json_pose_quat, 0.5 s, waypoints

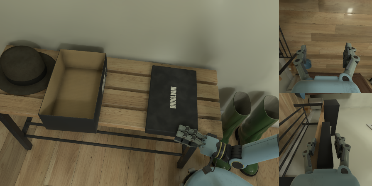R 282 -276 17, 96 -27 -2, 2 0 100, 58. L 494 241 175, -6 0 -100, 0 100 0, 104. Camera 447 127 866, 0 -56 -83, -99 -10 7
{"right": {"position": [0.282, -0.276, 0.017], "rotation": [0.557, 0.569, 0.434, 0.421], "gripper": 0.058}, "left": {"position": [0.494, 0.241, 0.175], "rotation": [0.029, 0.000, -1.000, 0.000], "gripper": 0.104}}

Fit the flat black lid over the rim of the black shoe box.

{"right": {"gripper": 0.029}}
